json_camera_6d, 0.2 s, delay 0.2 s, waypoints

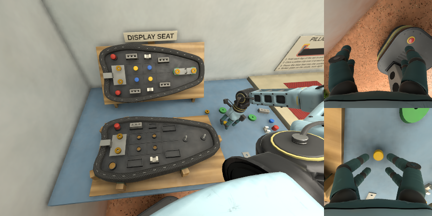R 382 90 759, 0 65 76, 90 -33 27, 36, tips 18 -26 131, 19 26 131, -19 26 131, -19 -25 131. L -285 789 600, 0 64 77, 54 -64 54, 112, tips 19 66 131, 19 -66 131, -19 -66 131, -19 66 131. Base. Head -29 50. Camera 1451, 0 -64 -77
{"right": {"position": [0.382, 0.090, 0.759], "rotation": [-0.429, -0.688, 0.585, 0.903, -0.330, 0.275], "gripper": 0.036, "thumb": [0.018, -0.026, 0.131], "index": [0.019, 0.026, 0.131], "middle": [-0.019, 0.026, 0.131], "ring": [-0.019, -0.025, 0.131]}, "left": {"position": [-0.285, 0.789, 0.600], "rotation": [-0.841, -0.414, 0.349, 0.541, -0.644, 0.541], "gripper": 0.112, "thumb": [0.019, 0.066, 0.131], "index": [0.019, -0.066, 0.131], "middle": [-0.019, -0.066, 0.131], "ring": [-0.019, 0.066, 0.131]}, "base": [0.000, 0.000, 0.000], "head": [-0.501, 0.872]}

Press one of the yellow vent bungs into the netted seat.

{"right": {"position": [0.382, 0.098, 0.769], "rotation": [-0.431, -0.691, 0.580, 0.902, -0.332, 0.275], "gripper": 0.029, "thumb": [0.018, -0.020, 0.131], "index": [0.019, 0.020, 0.131], "middle": [-0.019, 0.020, 0.131], "ring": [-0.019, -0.019, 0.131]}, "left": {"position": [-0.286, 0.789, 0.599], "rotation": [-0.833, -0.423, 0.356, 0.553, -0.638, 0.535], "gripper": 0.112, "thumb": [0.019, 0.066, 0.131], "index": [0.019, -0.066, 0.131], "middle": [-0.019, -0.066, 0.131], "ring": [-0.019, 0.066, 0.131]}, "base": [0.000, 0.000, 0.000], "head": [-0.497, 0.872]}
